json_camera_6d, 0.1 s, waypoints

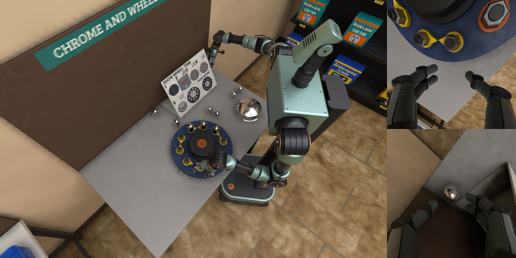R 122 -518 1679, -24 50 83, 6 86 -50, 53, tips 0 -35 145, 12 35 147, -12 35 147. L 41 244 1217, -35 44 83, 87 48 11, 52, tips 0 35 146, 12 -34 146, -12 -34 146. Base. Camera 1292, 0 -50 -87
{"right": {"position": [0.122, -0.518, 1.679], "rotation": [0.968, 0.068, 0.241, 0.064, 0.863, -0.502], "gripper": 0.053, "thumb": [0.000, -0.035, 0.145], "index": [0.012, 0.035, 0.147], "middle": [-0.012, 0.035, 0.147]}, "left": {"position": [0.041, 0.244, 1.217], "rotation": [0.351, -0.762, 0.545, 0.870, 0.480, 0.111], "gripper": 0.052, "thumb": [0.000, 0.035, 0.146], "index": [0.012, -0.034, 0.146], "middle": [-0.012, -0.034, 0.146]}, "base": [0.000, 0.000, 0.000]}

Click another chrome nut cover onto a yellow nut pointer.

{"right": {"position": [0.116, -0.505, 1.708], "rotation": [0.932, 0.026, 0.361, 0.168, 0.852, -0.495], "gripper": 0.053, "thumb": [0.000, -0.035, 0.145], "index": [0.012, 0.036, 0.147], "middle": [-0.012, 0.036, 0.147]}, "left": {"position": [0.041, 0.244, 1.217], "rotation": [0.352, -0.761, 0.545, 0.873, 0.477, 0.103], "gripper": 0.052, "thumb": [0.000, 0.034, 0.146], "index": [0.012, -0.034, 0.147], "middle": [-0.012, -0.034, 0.146]}, "base": [0.000, 0.000, 0.000]}
